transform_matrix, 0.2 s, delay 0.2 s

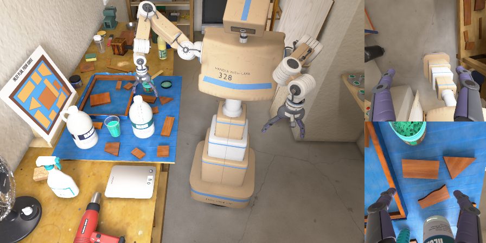R 130 -517 102, 1 0 -100, 4 100 0, 124, tips 0 -71 146, 0 70 147. L 469 199 285, 0 0 -100, 0 -100 0, 126, tips 0 75 146, 0 -74 147. Base. Camera 1206 -31 1056, -67 -17 -72, -22 98 -3
right matrix: -0.999 0.035 0.005 0.130 0.035 0.999 0.000 -0.517 -0.005 0.000 -1.000 0.102; gripper: 0.124; thumb: 0.000 -0.071 0.146; index: 0.000 0.070 0.147
left matrix: 1.000 -0.001 -0.004 0.469 -0.001 -1.000 0.001 0.199 -0.004 -0.001 -1.000 0.285; gripper: 0.126; thumb: 0.000 0.075 0.146; index: 0.000 -0.074 0.147
base: 0.000 0.000 0.000

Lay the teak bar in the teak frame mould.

right matrix: -0.999 0.035 0.001 0.090 0.035 0.999 -0.003 -0.532 -0.001 -0.003 -1.000 0.082
left matrix: 1.000 -0.001 -0.002 0.469 -0.001 -1.000 0.001 0.199 -0.002 -0.001 -1.000 0.284
